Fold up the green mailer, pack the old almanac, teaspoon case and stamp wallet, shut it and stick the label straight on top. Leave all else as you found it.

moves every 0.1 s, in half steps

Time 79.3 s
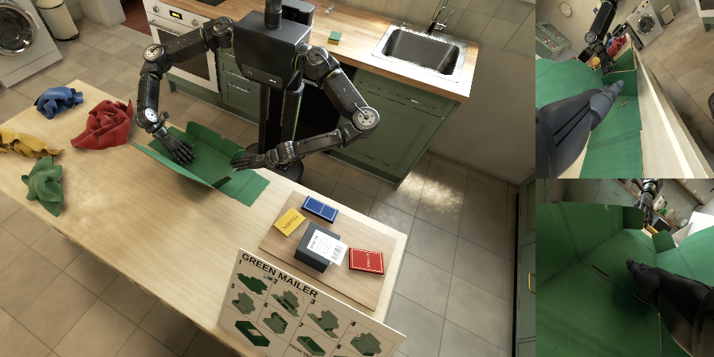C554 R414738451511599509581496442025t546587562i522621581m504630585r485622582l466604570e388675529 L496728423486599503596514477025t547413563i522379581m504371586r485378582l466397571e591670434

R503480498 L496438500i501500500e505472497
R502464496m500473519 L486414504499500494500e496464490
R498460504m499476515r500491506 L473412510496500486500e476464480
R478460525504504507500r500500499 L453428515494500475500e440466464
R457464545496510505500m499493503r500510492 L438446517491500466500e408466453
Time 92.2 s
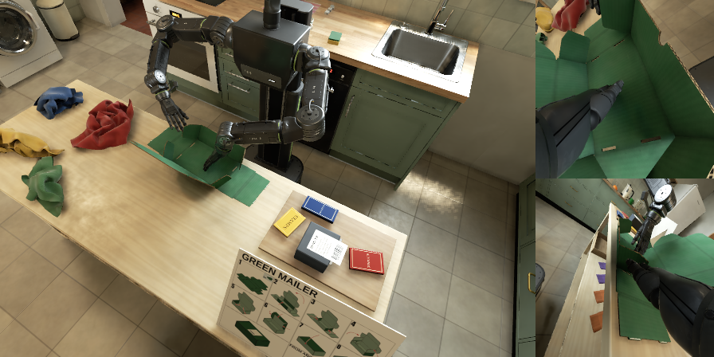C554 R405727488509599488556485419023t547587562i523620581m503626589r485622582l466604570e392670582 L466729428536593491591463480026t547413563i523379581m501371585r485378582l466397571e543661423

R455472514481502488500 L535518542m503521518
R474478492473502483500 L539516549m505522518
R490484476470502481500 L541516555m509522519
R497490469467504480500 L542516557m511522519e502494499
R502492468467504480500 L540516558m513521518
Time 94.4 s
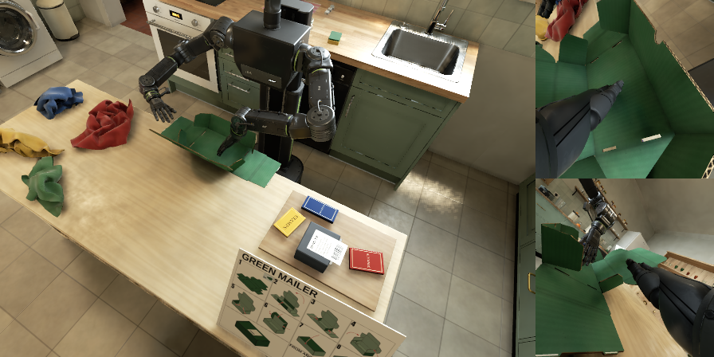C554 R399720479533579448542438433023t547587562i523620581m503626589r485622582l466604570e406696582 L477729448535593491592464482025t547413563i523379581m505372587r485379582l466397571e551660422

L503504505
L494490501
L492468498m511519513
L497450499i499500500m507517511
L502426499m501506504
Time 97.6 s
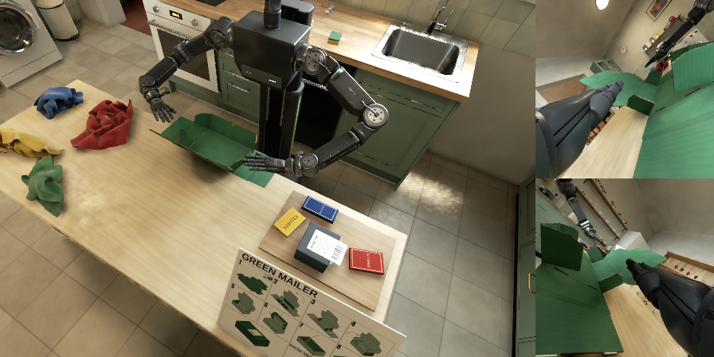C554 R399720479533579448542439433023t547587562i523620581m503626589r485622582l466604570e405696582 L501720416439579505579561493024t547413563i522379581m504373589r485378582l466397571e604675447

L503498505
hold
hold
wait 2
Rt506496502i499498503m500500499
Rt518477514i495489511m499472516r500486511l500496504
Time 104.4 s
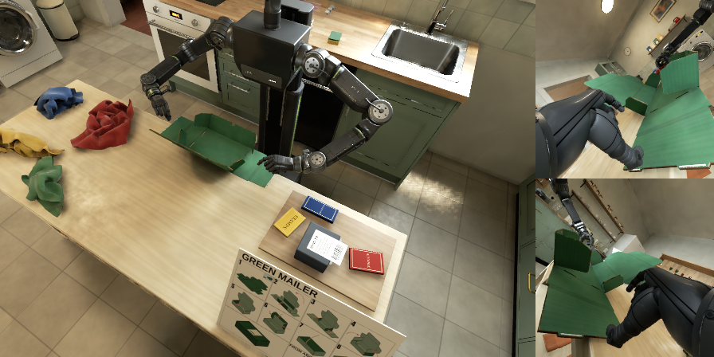C554 R398722488534575443539434436037t513504598i513571595m505537563r492534556l482532550e410697586 L509721421435576503576565496040t513496598i513422603m505464562r492466556l482467550e610675454

R494520570489504493500t500511490i501490494 L571514539501492513500t500489490i500511487e546524582
R492526564488504491500t501511495i501491498 L571516536501492513500t500489494i500510490e540524584
R495536553485504491500t500505500i500498499 L567526532501492513500t501491498i501510495e530534583
R496540540485504491500t501510497i502491497m500500498r500500498l500501499 L557534528501492516500t500498499i500502498r500500499e515548582
R500544523486504492500t500503499i500498500m501500500r499500500l500501500 L539548518499492517500t500493499i501508498m500500498r500500498l500500498e497570575
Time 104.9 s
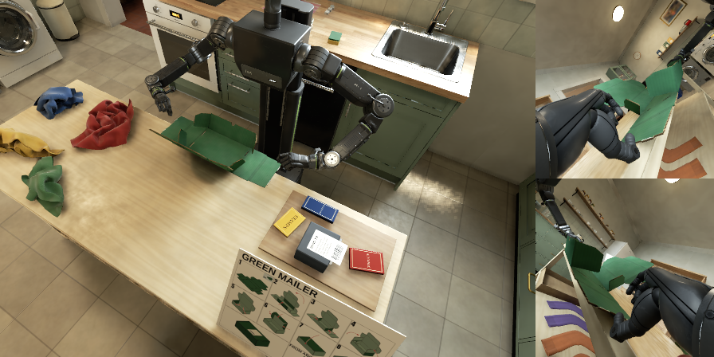C554 R397728499537566435532425442018t514518591i514560590m505537562r492534555l482533550e420702591 L523726429427568499568573501022t514484590i513436591m505464562r492466555l482467550e618682472

R504544507487504494500m500500501 L521554511500492519500t500499500i500503500m500500501r500500499l501500500e479582565
R512538493490502495500t500498500i500500501m500500501r500500501 L495550508501496516500i500503501m500500501r500500501e467584549
R518528484492502495500t500499500i500501500 L478538506500498512500i500501501m500500501r500500501l500500501e461574536
R521518477493500497500 L467524508501498509500t501493498i502509497m500500498r500499499l500500498e463562527
R523512476495500496500 L463514509500498507500t501500500i500499500m501500500r500499500l500499500e465550524
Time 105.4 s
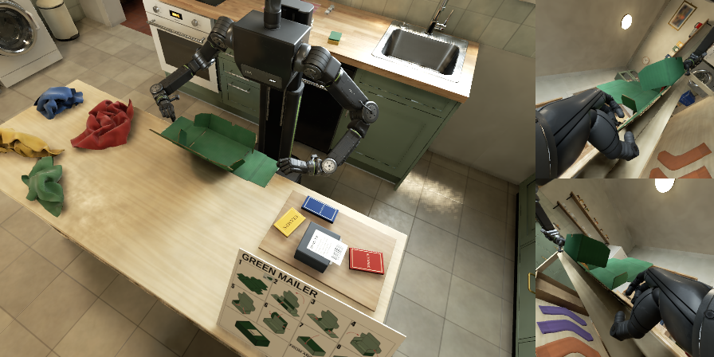C554 R400735497538560429528420448018t513518590i514561591m505537563r492534556l482533550e425708588 L521735430420560497560580503013t514479590i515444590m505464561r492466555l482467549e612699483

R522508475496500498500 L463508509t500501501i499497501m500500501l500500501e466546521
R523506476496500498500 L465504508500500504500i499495502m500500501r500500501l500500501e467540518
R516504483 L476502507e478528514
L489500505t500501500
L498500501498500501500
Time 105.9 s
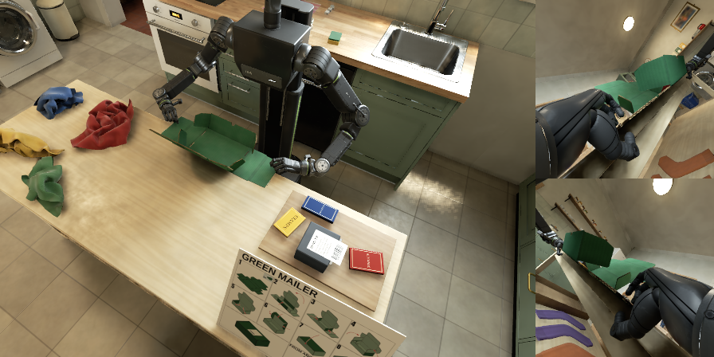C554 R403736493539558428527418449018t513518590i514561591m505537563r492534556l482533550e426711585 L515736431418558497558582503018t514482591i514440592m505464562r492466556l482467550e606707486

R501498502
hold
Rt500503500i500497500 Lt500497500i500503500
Rt501505500i501495500 Lt500495500i500505500
Le496504505
Ri501495500 Li501505500
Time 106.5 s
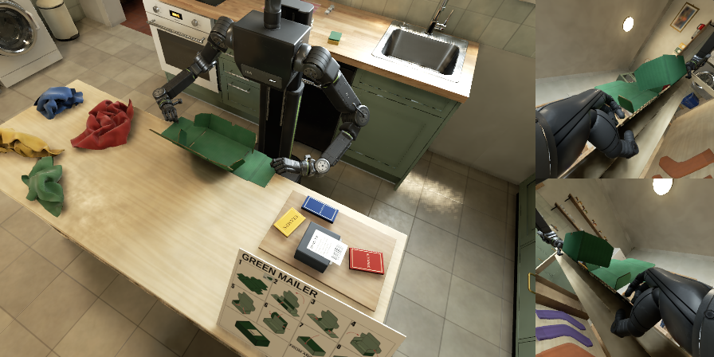C554 R403736493539558428527418449013t514521590i515557591m505537563r492534556l482533550e426711585 L515736431418557496557582503012t514478591i514444592m505464562r492466556l482467550e605707487

Rt500502500i500495500 Li501505500
Ri500495500 Lt501498500i501505500
Rt500502500i500495500 Lt500498500i500505500
Rt500503500i500495500 Lt500497500i500505500
Rt500504500i500501500 Lt500497500i500501500
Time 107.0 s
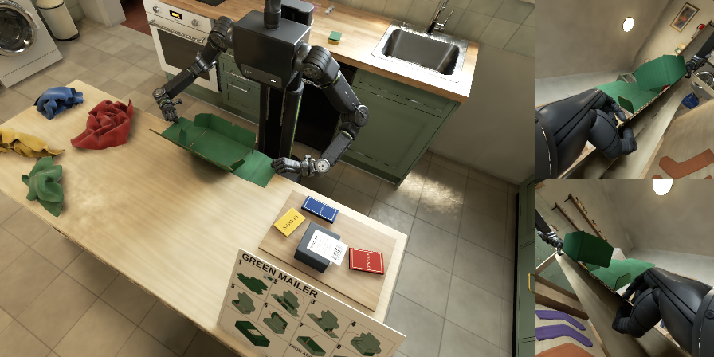C554 R403736493539558428527418449007t514525590i515551592m505537562r492534556l482533550e426711585 L515736431418557496557582503006t514475591i515449592m505464562r492466556l482467550e605707487

Rt500504500i500501500 Lt500496500i500500499
Rt500503500
Rt500503500 Lt500496500
Rt500503500 Lt500496500
Rt500503500
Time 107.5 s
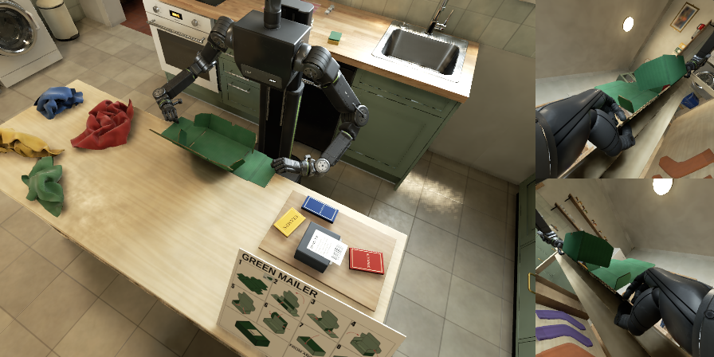C554 R403736493539558428527418449002t514530591i515552592m505537562r492534556l482533550e426711585 L515736431418557496557582503000t514469591i515449591m505464562r492466556l482467550e605707487

Rt500503500 Lt500497499
Rt500503500 Lt500496499
Rt500503500 Lt500499499
Rt500503500 Lt501496497i501506498m500500499r500500499l500500499
Rt500499499i500499499 Lt502490493i502512494m500500497r500500497l501500498
Rt501504496i501493496m500500499r500500499l500500499 Lt502485490i503515491
Rt502510493i503487493m500500497r500500497l500500498 L501500502m500500497l501500498
Rt502515490i503484491 Li503515491m500500497r500500498l500500498
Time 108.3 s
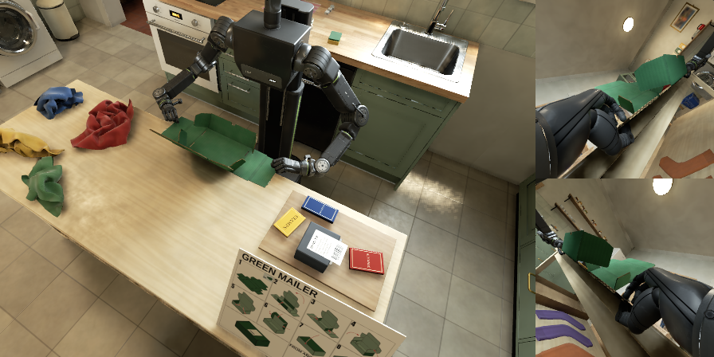C554 R403736493539557428527418449000t515533590i517550590m505537561r492534554l482533549e426711585 L515736431418557496557582503000t515467590i516450590m505464559r492466553l483467548e605707487

Rt502514491i502486492m500500497l501500498 Lr500500498
Ri500487493m500500497r500500498l501500498 Lm500500497r500500498l500500498
Rr500500498 Lr500500498
Rm500500497r500500498l500500498
Rr500500498l500500498 Lm500500498r500500498l500499498
hold
Ri501487494m500500498r500500498l500500498
Lm500499499r500499498l500499499
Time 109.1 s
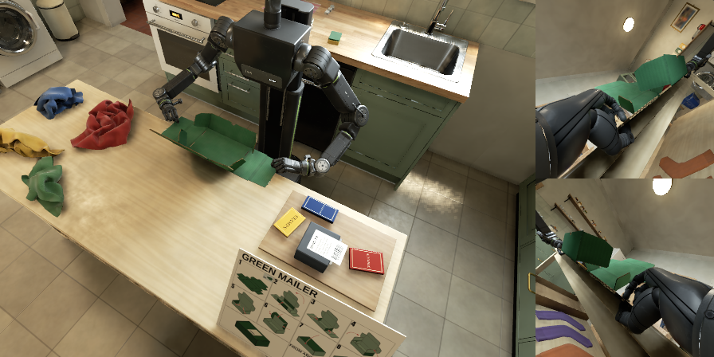C554 R403736493539557428527418449000t515534590i517550590m505537556r492534550l482533545e426711585 L515736431418557496557582503000t515467590i516451591m505463554r492466549l482466544e605708487

R500498500501500502500 L500498500501500497500
R503486501510498505500t502514490m500501498r500501499l500501499 L500486500500502488500
R504472500519496512500 L498472501501504478500
R508464498526496515500e464454534 L496464505499504472500i502514492m500500499r499499499
R509460495526496515500e461448531 L493460507501504471500
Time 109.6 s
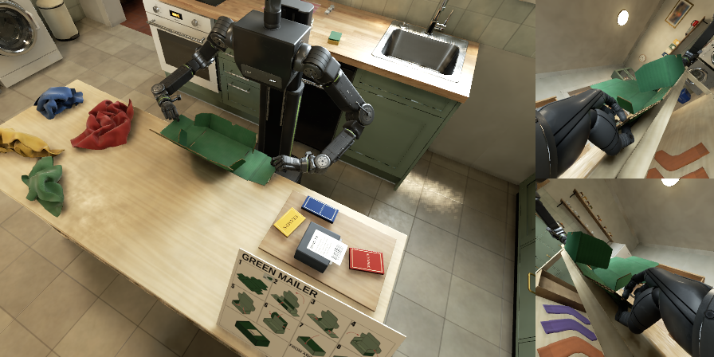C554 R404732493537566434532425443000t515534590i518549590m505538553r492534548l482534543e423706589 L515733431424565498565576502000t515467590i516452590m505463553r492465547l482465543e609702483

R511456491526494515500t502515490r499501499l500501499e452442525 L488458507500506469500
R512454485527492517500 L482456504500508469500
R508458474527492517500 L474458495500508469500
R500464462523492514500 L469462484499506472500
R491474451518494510500 L467472469500504477500t504485490i502511493
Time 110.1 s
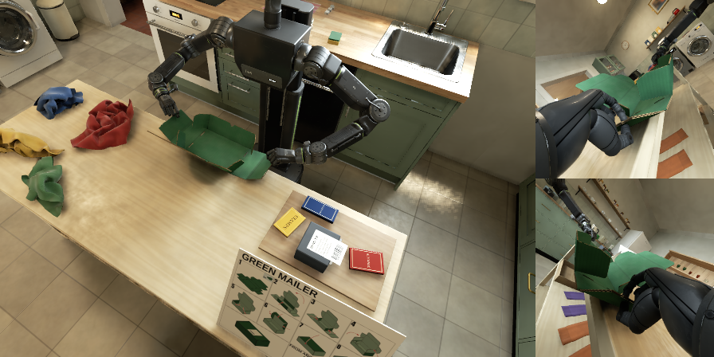C554 R405724489531581451543442431000t514535589i518548590m505538552r491535547l482535543e411694591 L511724431441581501581559498000t513467590i517453590m505462552r491464547l482465543e615684467

R484482447514496508500 L466480460498502482500
R480486444511496507500 L466484455499502487500
R481486446511496507500 L464484456499502487500t505484490i502510495m500500501
R481484446510498508500e454476444 L462484458501502486500
R485482446512498509500t505513491r500501500 L461480463499502484500
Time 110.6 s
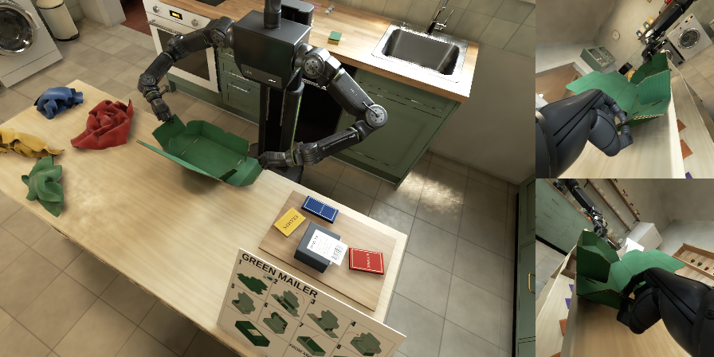C554 R401720477528587460549452428000t514535589i518548590m505538552r491535547l482535543e399688579 L503720421452588502588548496000t513467590i516454589m505462552r491464547l482465543e607684454

R499474449518496515500 L459474478499504475500
R514466454527494521500 L455468495496506467500
R528462462532494525500 L451464509497506460500
R536462466535494526500 L451464516494506456500t506483488
R542466469535494526500 L450466521496506455500
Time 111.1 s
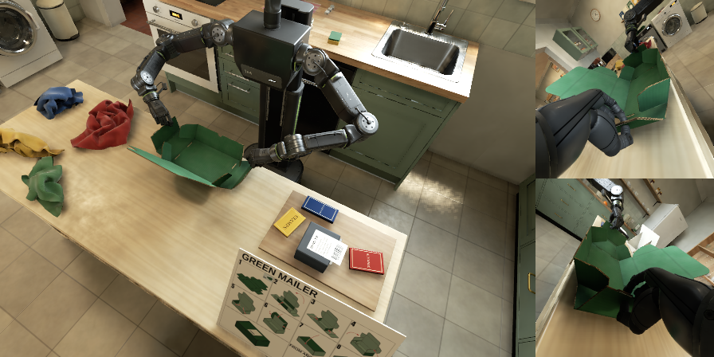C554 R403715468517596478558472423000t513535589i518547591m505538552r491536547l482535542e390681566 L495715419472596503596528492000t513467591i516455589m505462552r491464547l482465543e595683442

R546470472534494524500t506515490 L452470525495506458500
R535480481522496517500 L468480520497504472500
L484492512498504485500
Li501507496
hold
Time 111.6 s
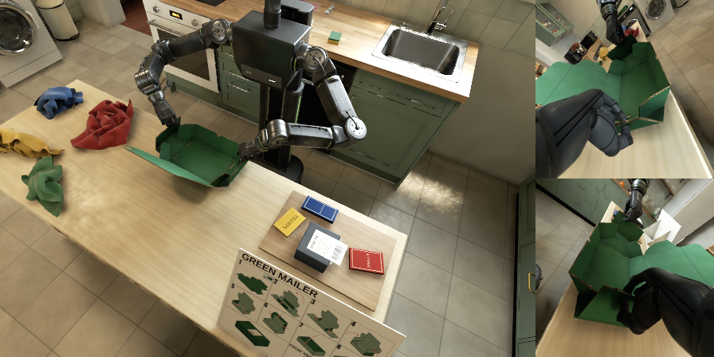C554 R409710464503600496563495423000t513534590i518547591m505538553r491536547l482535542e388682555 L488710422495600500599505489000t513468591i516455589m505461551r491464547l482465543e583683435

hold
R510500496510498505500e495496477 L485502514500502493500t507482487
R518498491517498513500t507515489e493488458 L471500522501504486500e458490477
R525498487522498517500e490484445 L460500527499506479500e442478467
R527502486522498517500e493486443 L458502528499506479500t507483487e437470466
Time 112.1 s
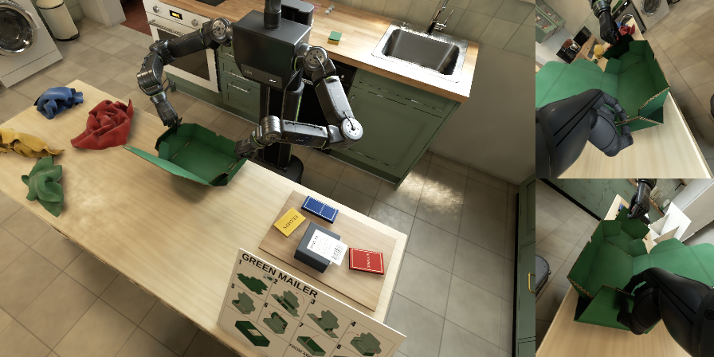C554 R411709463497600502564503423000t513534590i518547591m505538553r491536547l482535542e387680549 L485709424500600499599500487000t513468591i517456589m506461551r491464547l482465543e578681432

R527508486520498514500e497490445 L457504529498504478500t507482486e435470470
R528512485519498512500e501494448 L457506529498504478500i500504497e431468472
R528514485516500511500e502492450 L458512528499502475500i500503498e429468476
R528516485515500509500e500488451 L461518529499502475500t508480484e429468480
R528518485515502509500e500482453 L463522527497500476500t508479483e428468483
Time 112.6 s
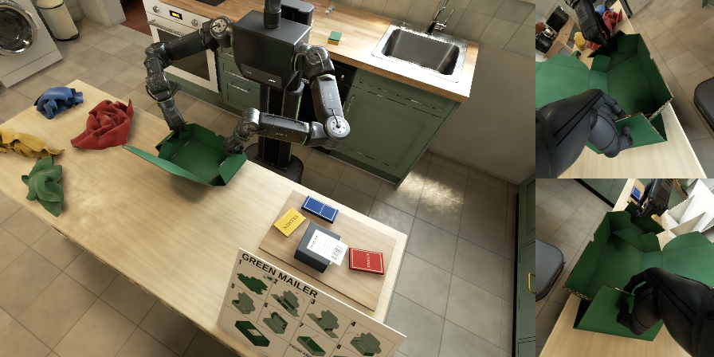C554 R416711460484597517563524426000t513533589i518547592m505539553r491536547l482535542e387677538 L476711429521598496597479485000t513468591i517455591m505461553r491464547l482465543e562673425

R529520487514502508500t508516490i500489491e500480458 L466522525498500478500t508481485i501507495e432470488
R521516492e501486471 L475518517t506485490i502511493e451480493
L488510512500500493500i501512492e477492497
R504508500502502499500 Lt504488493
hold
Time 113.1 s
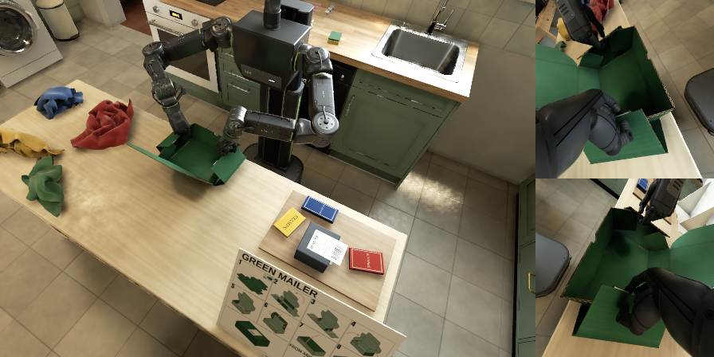C554 R419713459479595523562531428000t514533588i517547593m505539554r491536547l482535542e387674532 L472713432531595495594468485000t515464586i516452593m505462553r491464547l482465543e553668423

Rt508515492 L500502504t505488494i502513490
Rt506511495i501490492m500499499 Lt504491496i501511492
R504506500t502504499i500497498m500499500 L497502507t501497499i500504498
R506506499t499499501i500501500m500500501e500496496 L494504506t500501500i501500500e494494499
R507506496t499498501i501501500m500501500e499492494 L493504507t500501500i500499500e492488498
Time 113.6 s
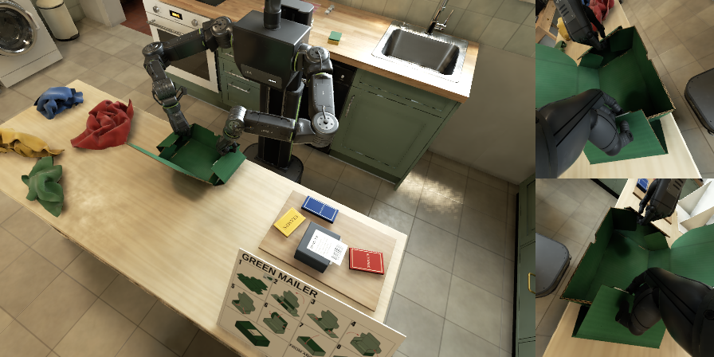C554 R420713458480595524562531428000t514533587i516548593m505539554r491536547l482535542e387673532 L471713432531595495594468485000t515465587i516451593m505462553r491464547l482465543e553668423

R507506496499500498500t499497501i500502500m500501500e499490494 L491504505t500502500i500498500e492484498
R507506496t500497501i501502499e499490494 L491504505t500502500i500497499e492486498
R506506494t499494502i500507499m500499501r500499501l500499501e499490494 L491504505t500505501i500494499m500500502r500501501l500500501e492486498
R507506496t499486502i499512499m500498504r500499504l501498502e499492491 L491504505t500513503i499490499m500500505r500502503l500501503e490488499
R507506496t498478503i497515499m500498506r500499503l500499503e499492491 L491502505t499521503i498486500m500502506r500501505e490488499
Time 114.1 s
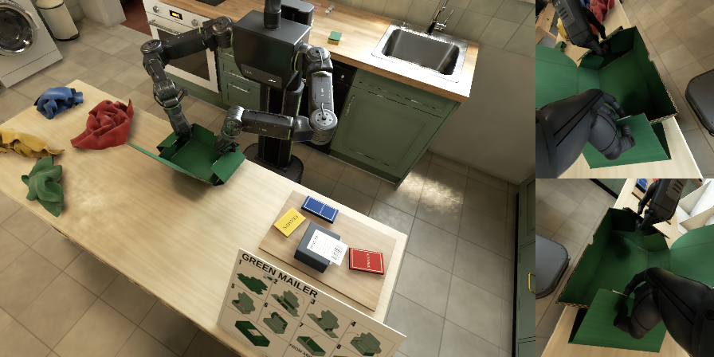C554 R421714457480595523561531427009t514525588i516556592m505538555r491535548l482534543e386670531 L469714432531595495594468486007t514473588i516445592m505462555r491465548l481465544e551664423

R507504496t498477503i497514499m500498506r500499505l501498504e499492491 L493504507t497524502i497486500m500501506l501502503e490488499
R508504498t500485501r500499504l500499505e499490491 L493502507t498517499m500500504r500500502l501501503e490486499
R510502496t502492500m500500503r500499504e499490491 L493500507t499510498m500500503r500500502e488484500
R510500496t501497499i499501500r500500502e501490490 L494500506m500500502e490486499
R510500496t501499499m500500501r500500502e501490490 L493500504r500500502l500500502e490490499
